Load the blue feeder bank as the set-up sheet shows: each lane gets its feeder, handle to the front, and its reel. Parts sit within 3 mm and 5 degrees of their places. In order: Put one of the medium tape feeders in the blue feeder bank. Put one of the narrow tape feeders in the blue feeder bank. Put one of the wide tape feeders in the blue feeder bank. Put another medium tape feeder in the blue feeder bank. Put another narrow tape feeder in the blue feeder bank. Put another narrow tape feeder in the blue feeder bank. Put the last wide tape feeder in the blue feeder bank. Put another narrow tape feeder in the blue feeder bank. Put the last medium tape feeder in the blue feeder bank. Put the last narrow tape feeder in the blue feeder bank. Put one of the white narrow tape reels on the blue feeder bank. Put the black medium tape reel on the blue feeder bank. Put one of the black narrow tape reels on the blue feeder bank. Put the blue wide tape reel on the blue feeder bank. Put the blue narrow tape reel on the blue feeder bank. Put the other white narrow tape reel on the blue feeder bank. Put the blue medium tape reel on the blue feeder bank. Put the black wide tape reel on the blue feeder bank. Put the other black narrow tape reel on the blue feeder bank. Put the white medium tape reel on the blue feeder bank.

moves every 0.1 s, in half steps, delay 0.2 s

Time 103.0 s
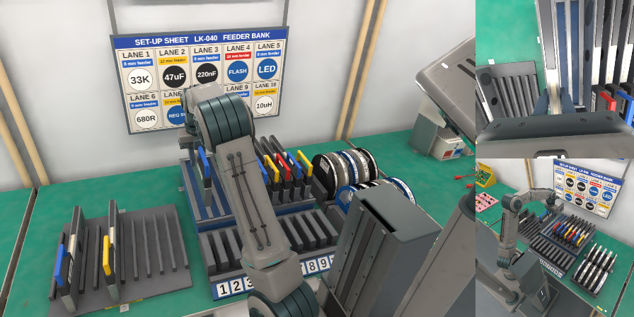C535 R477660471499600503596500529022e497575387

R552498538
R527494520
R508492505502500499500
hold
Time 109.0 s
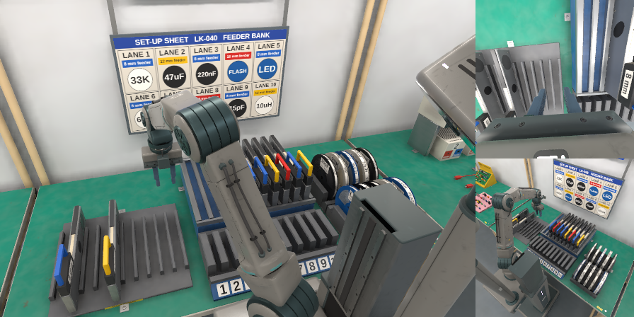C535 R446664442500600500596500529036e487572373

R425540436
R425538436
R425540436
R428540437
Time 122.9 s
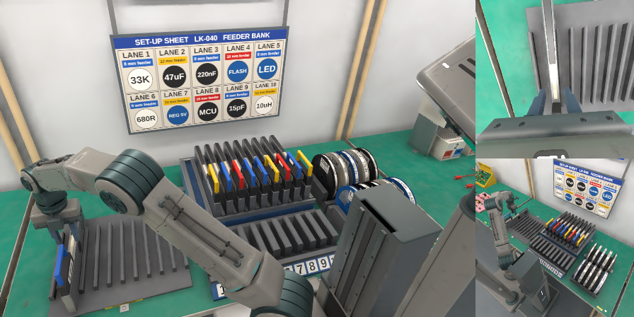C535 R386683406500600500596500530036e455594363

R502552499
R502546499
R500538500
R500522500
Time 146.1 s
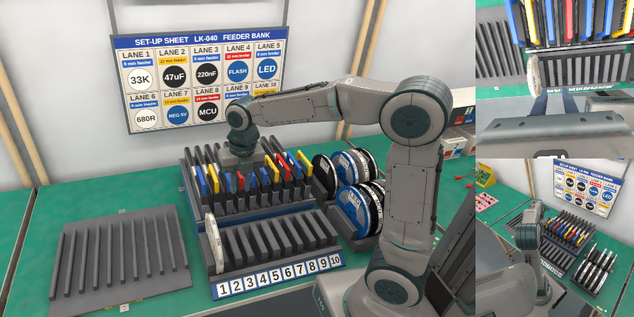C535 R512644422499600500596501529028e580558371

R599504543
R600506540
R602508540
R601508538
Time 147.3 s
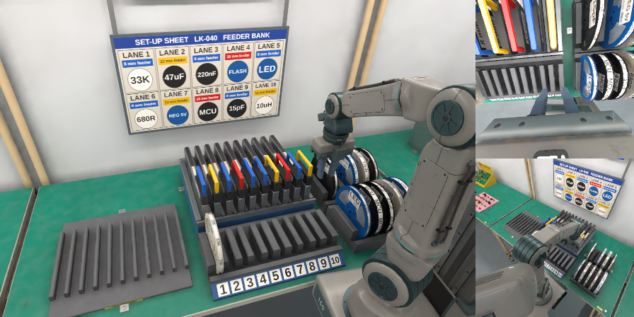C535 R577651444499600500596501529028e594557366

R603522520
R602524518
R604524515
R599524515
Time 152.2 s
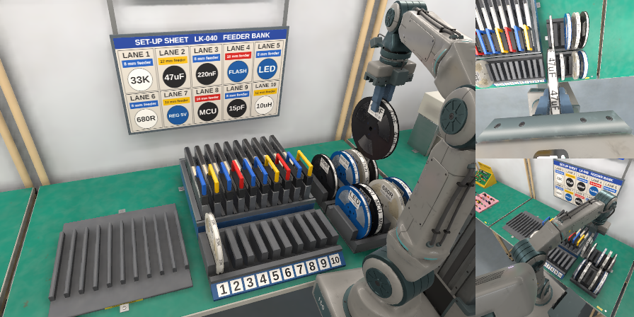C535 R593596447501600500596499529017e597556362

R390524474
R394532471
R397540469
R399546469
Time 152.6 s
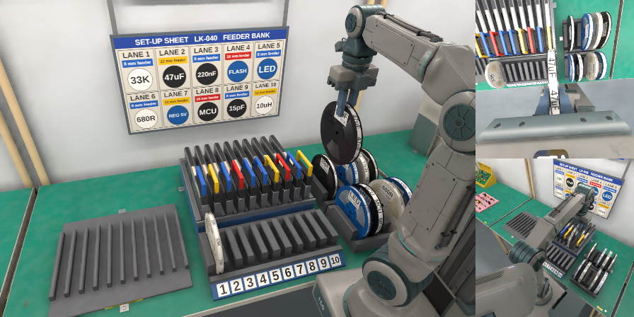C535 R572599443501600500596499529017e597556361

R402550465
R406556464
R410560463
R413562461
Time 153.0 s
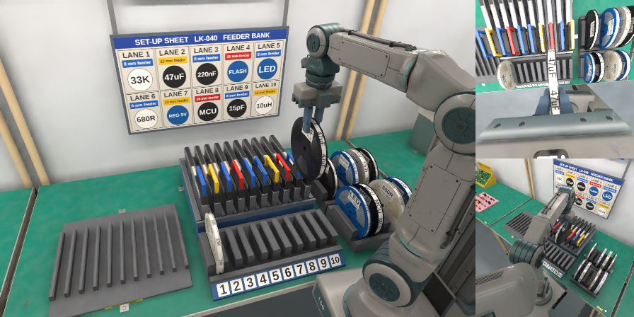C535 R548611436501600500596499529017e594556362

R415564461
R418566462
R418568462
R419570459
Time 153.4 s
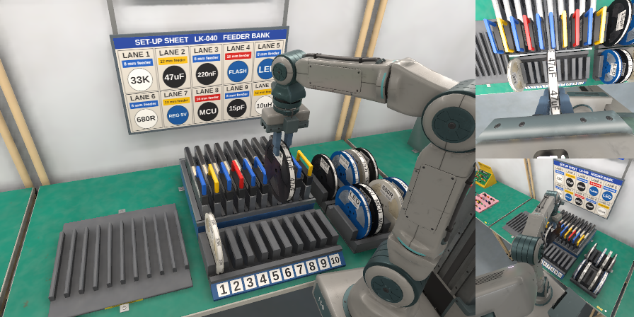C535 R529625428501600500596499529017e588557366

R421572459
R422570460499500503500
R424566462
R435556468e456512527
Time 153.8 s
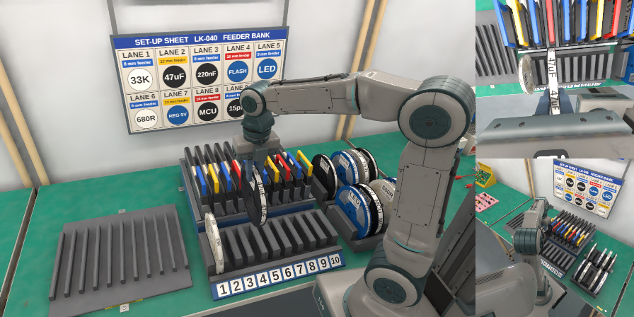C535 R512640419501600500596499529017e578558371

R451544475
R474522488
hold
hold
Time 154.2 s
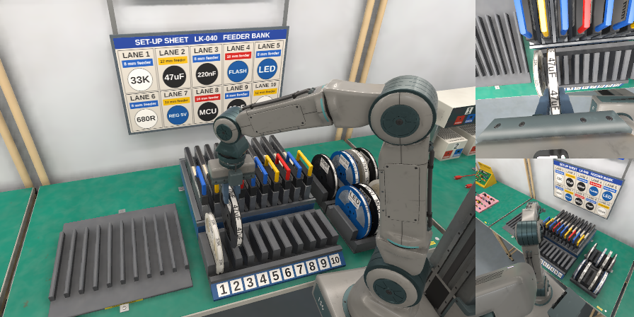C535 R499651413500600500596500529017e570560375

hold
hold
hold
hold
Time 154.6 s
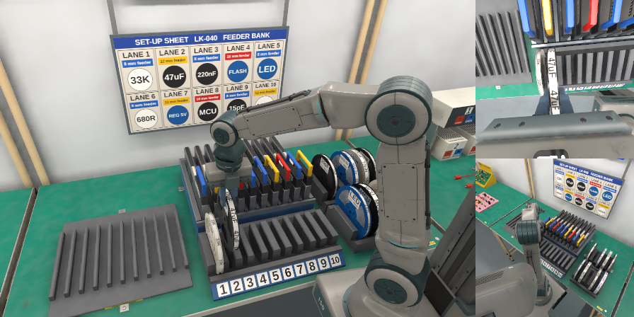C535 R499652413500600500596500529017e571560375

hold
R499516503
R497532503
R499546503
R500552500
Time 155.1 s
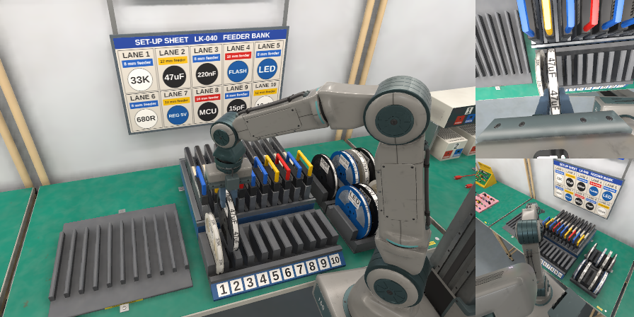C535 R498655414500600500596500529017e569561376

R500564500
R500570500
R500562500
R500544500
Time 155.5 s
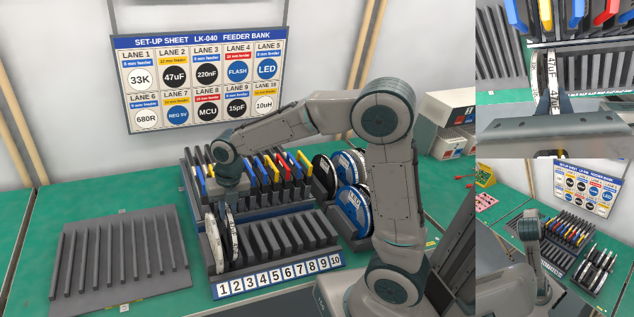C535 R498668414500600500596500529017e564563379

R502522499
hold
hold
hold
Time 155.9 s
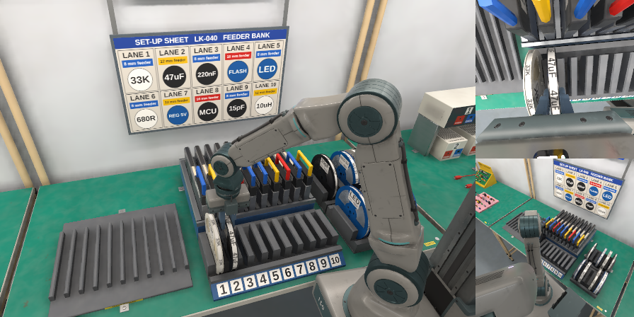C535 R498674414500600500596500529017e561564381

R500500500502500499510
hold
hold
R500498500
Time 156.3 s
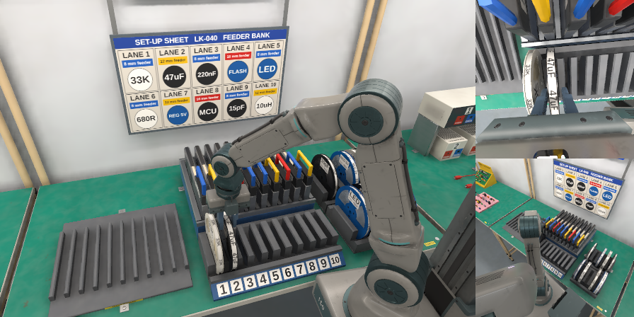C535 R498674414500600500596500529027e561564381

hold
hold
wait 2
R500464500
R500426500
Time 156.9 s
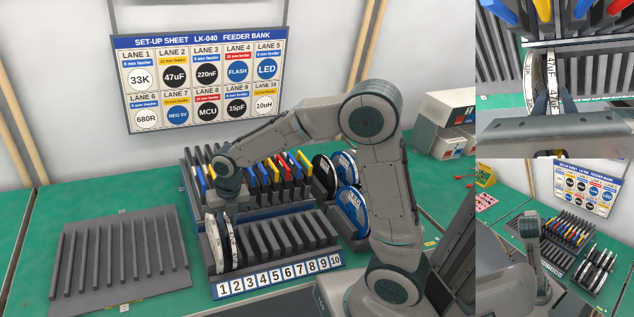C535 R498674414500600501596500529027e561564381

R503400501
R508394505500500500497
R524400519
R547412534
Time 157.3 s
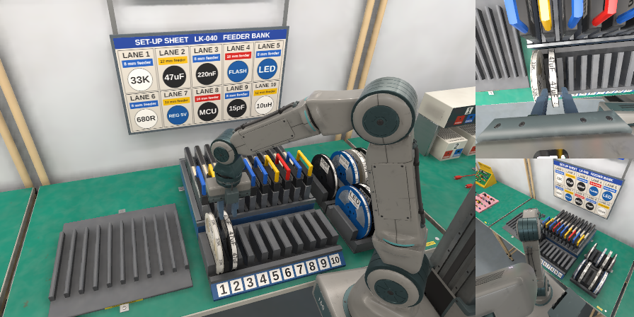C535 R499658414500600501596500529027e569561375

R568438547
R581464558
R589490563499500498500
R592504564
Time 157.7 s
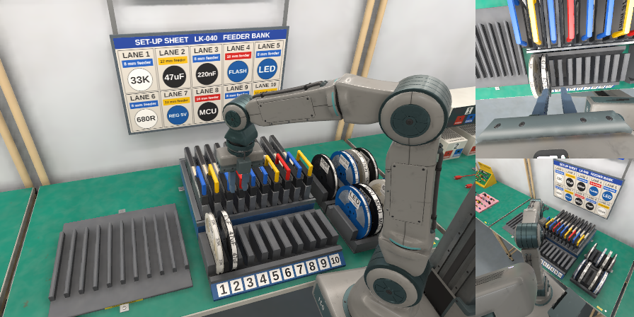C535 R510642422500600501596500529024e579558372

R592512564
R589514563
R589518563
R590518565
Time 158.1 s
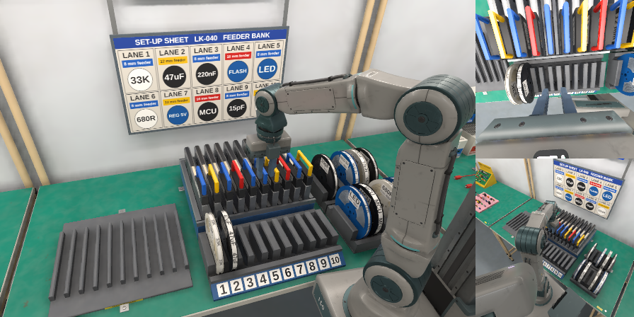C535 R530642435500600500596500529024e584557371

R592516564
R592516564
R592516564
R589516563
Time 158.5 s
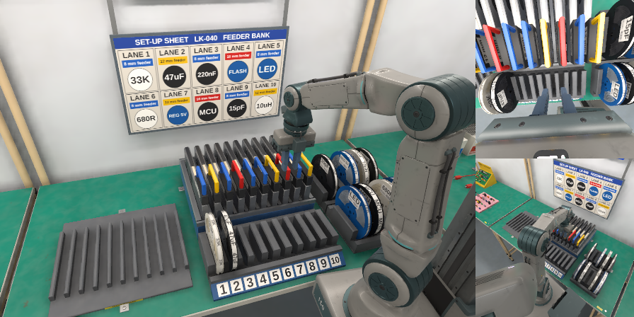C535 R549646449500600500596500529024e585558375

R589516563
R591516563e504510545
R592516564
R592516564
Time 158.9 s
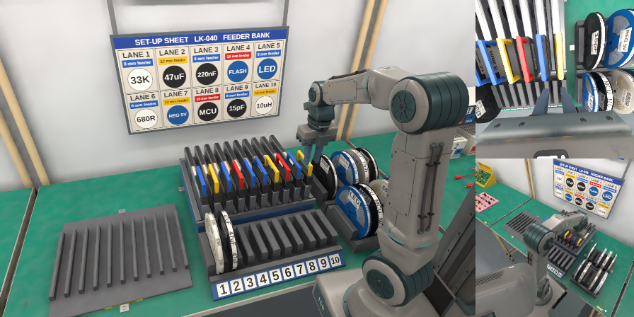C535 R568650462500600500596500529024e584560383

R589518563
R591518563
R592516564
R592516564
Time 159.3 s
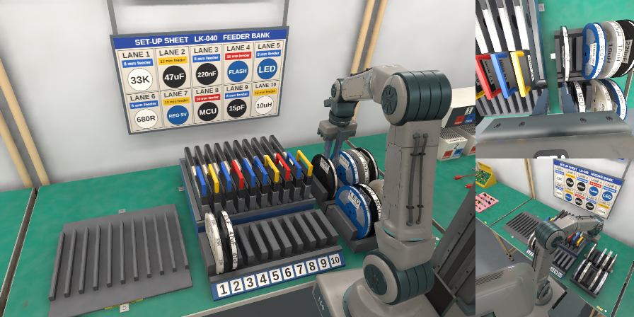C535 R588653476500600500596500529024e585563396

R589516563
R591516563
R589516563
R586516560
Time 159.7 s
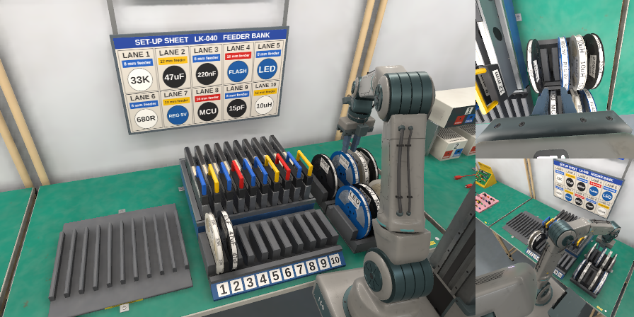C535 R608657490500600500596500529024e589570411

R572514550
R554510538
R528506519
R509502507
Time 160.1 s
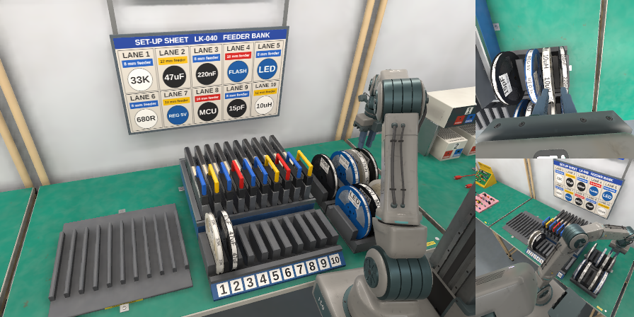C535 R625660501499600500596501529024e596579422

hold
hold
hold
hold
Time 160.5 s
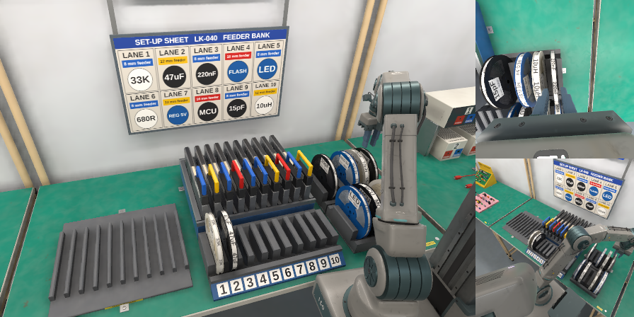C535 R627660503500600500596500529024e596580423

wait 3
R503522497
R504544494499500498500
R503558497
R500556500e507512514
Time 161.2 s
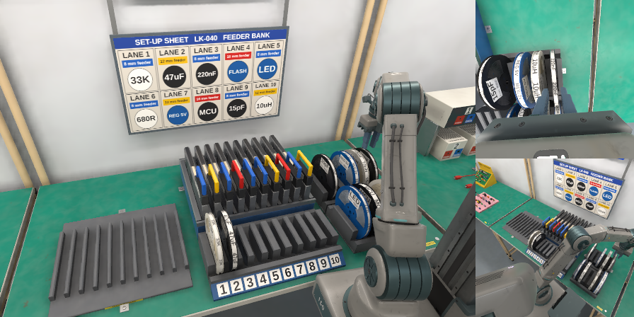C535 R627665502500600500596500529024e596580424

R500540500
R501522497
R499508498
hold
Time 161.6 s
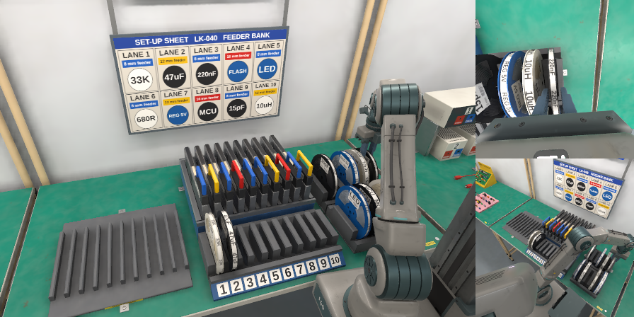C535 R628674502500600500596500529024e597582426

hold
R500498500500500500476
hold
hold
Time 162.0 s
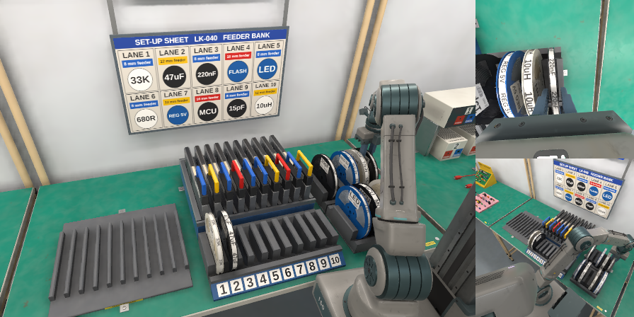C535 R627674502501600500596500529012e597582426

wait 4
R500462500
R500424500
R500398500
R500394500
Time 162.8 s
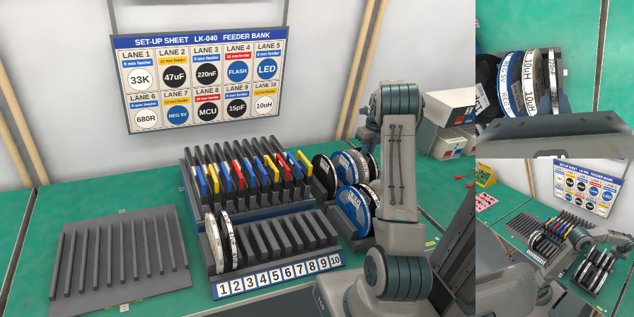C535 R627669502501600500596500529012e597580424

R501390502
R497388499
R493390492
R487394481
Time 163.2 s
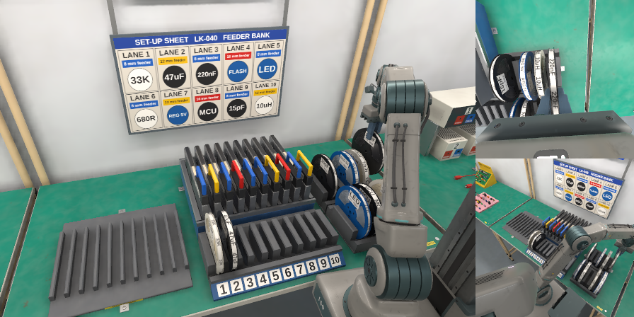C535 R627646502501600500596499529012e597577420

R474406463
R458422443
R445446424
R439464416
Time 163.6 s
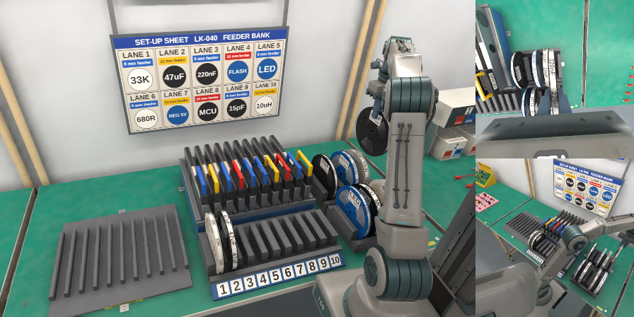C535 R624627498501600500596499529012e596573415

R438482412
R435492411
R433496410
R435496409
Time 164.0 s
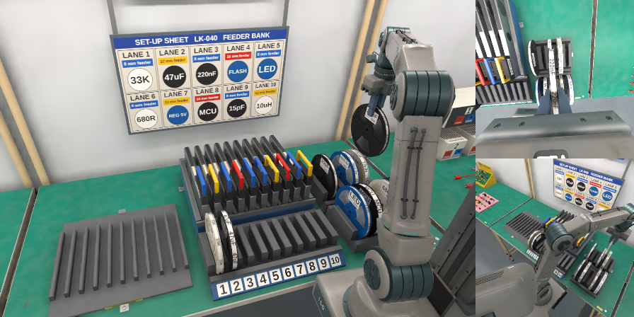C535 R612618481501600500596499529012e591563395

R437498410
R435500411
R430502413
R427504416
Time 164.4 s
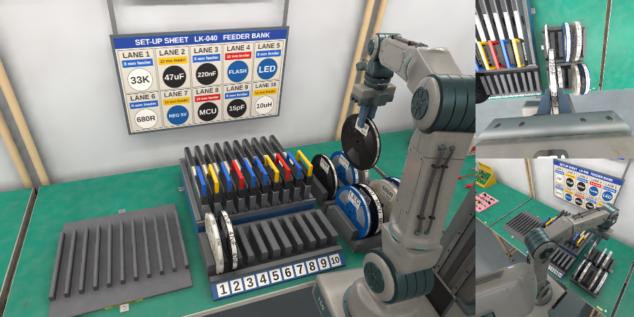C535 R596618459501600500596499529012e593557369

R423510424
R418518432499500503500
R411526443e504502469
R406532451e496502484
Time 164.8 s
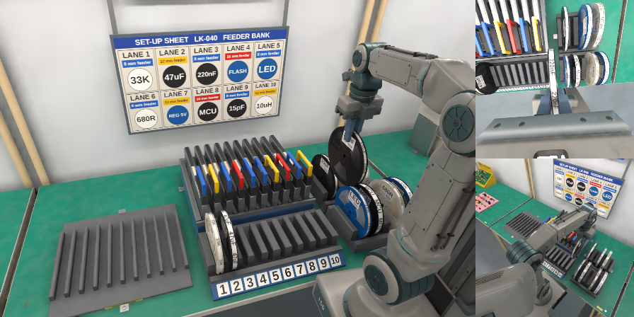C535 R580620442501600500596499529012e597557355

R405538460e493500498
R403540467
R404542469
R402544470
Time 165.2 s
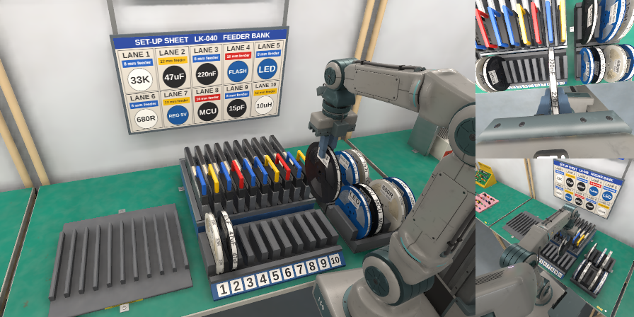C535 R560628432501600500596499529012e596557354

R401544468
R402542470
R404542469
R404542469
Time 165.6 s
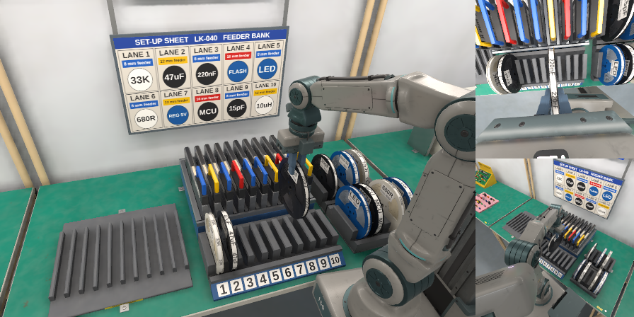C535 R542636427501600500596499529012e593556359

R404542469
R407540472
R423534475
R442524481
